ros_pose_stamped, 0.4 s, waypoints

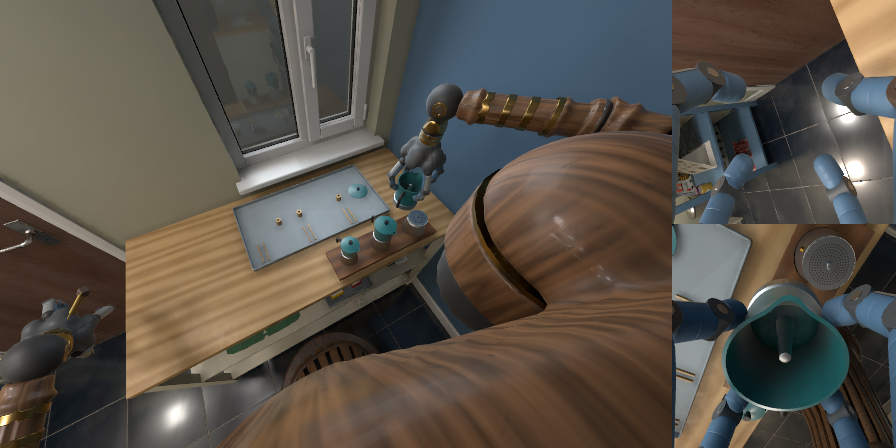R 447 -525 285, 0 0 -100, -94 34 0, 88, tips 0 -53 178, 55 0 178, 0 55 178, -53 0 178. L 560 577 155, 59 40 -70, 28 -92 -29, 90, tips 0 55 179, 54 0 179, 0 -55 179, -54 0 179. Base. Head -29 57. Camera 95 -35 859, 48 -26 -84, -48 -88 0
right_pose: {position: {x: 0.4470, y: -0.5253, z: 0.2852}, orientation: {x: -0.573, y: 0.820, z: 0.000, w: 0.001}}
right_gripper: {position: 0.0883}
right_thumb: {thumb_x: 0.0000, thumb_y: -0.0532, thumb_z: 0.1784}
right_index: {index_x: 0.0547, index_y: -0.0002, index_z: 0.1783}
right_middle: {middle_x: 0.0000, middle_y: 0.0547, middle_z: 0.1782}
right_ring: {ring_x: -0.0531, ring_y: 0.0005, ring_z: 0.1784}
left_pose: {position: {x: 0.5601, y: 0.5769, z: 0.1548}, orientation: {x: -0.919, y: -0.083, z: -0.336, w: 0.187}}
left_gripper: {position: 0.0898}
left_thumb: {thumb_x: 0.0000, thumb_y: 0.0549, thumb_z: 0.1787}
left_index: {index_x: 0.0544, index_y: 0.0000, index_z: 0.1786}
left_middle: {middle_x: 0.0000, middle_y: -0.0545, middle_z: 0.1787}
left_ring: {ring_x: -0.0544, ring_y: 0.0000, ring_z: 0.1786}
base: {forward: 0.0000, left: 0.0000, turn_left: 0.000}
head: {pan: -0.500, tilt: 0.986}

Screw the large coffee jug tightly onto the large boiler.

right_pose: {position: {x: 0.4108, y: -0.5793, z: 0.2666}, orientation: {x: -0.666, y: 0.746, z: 0.000, w: 0.000}}
right_gripper: {position: 0.0734}
right_thumb: {thumb_x: 0.0000, thumb_y: -0.0349, thumb_z: 0.1728}
right_index: {index_x: 0.0270, index_y: -0.0001, index_z: 0.1696}
right_middle: {middle_x: 0.0014, middle_y: 0.0276, middle_z: 0.1702}
right_ring: {ring_x: -0.0272, ring_y: 0.0019, ring_z: 0.1704}
left_pose: {position: {x: 0.5600, y: 0.5768, z: 0.1549}, orientation: {x: -0.920, y: -0.083, z: -0.335, w: 0.187}}
left_gripper: {position: 0.0899}
left_index: {index_x: 0.0542, index_y: 0.0000, index_z: 0.1782}
left_middle: {middle_x: 0.0000, middle_y: -0.0543, middle_z: 0.1791}
left_ring: {ring_x: -0.0541, ring_y: 0.0000, ring_z: 0.1782}
base: {forward: 0.0001, left: 0.0000, turn_left: 0.000}
